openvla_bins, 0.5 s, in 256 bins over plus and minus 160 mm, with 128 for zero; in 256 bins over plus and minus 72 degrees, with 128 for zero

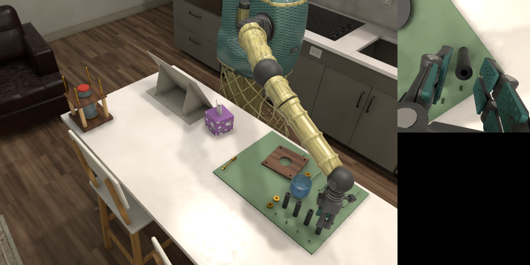R 482 333 1332, -1 74 67, -25 65 -72, 40. Base. Camera 1250, 1 -74 -67

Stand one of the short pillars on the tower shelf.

128 137 137 128 128 128 91 128 128 128
